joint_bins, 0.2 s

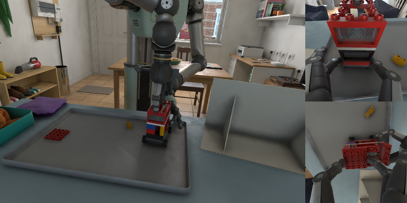R joints 100 48 -117 103 -69 2 11, 513 -288 161, 0 0 -100, -68 74 -1, 55, tips 0 -37 145, 23 103 129, 0 36 147, -23 102 129. L joints 16 9 -76 88 19 -27 107, 452 -221 48, 62 -65 -44, -74 -66 -7, 58, tips 0 39 145, 23 -77 145, 0 -36 147, -23 -78 145. Torso joints 788. Base. Camera 984 -638 410, -76 52 -38, 54 84 6

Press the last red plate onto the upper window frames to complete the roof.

132 133 129 133 125 129 127 104 128 128 128 128 128 127 128 125 128 128 128 127 128 128 128 128 128 128 128 87 128 128 128 128 128 128 128 128 128 128 128 128 128 128 128 128
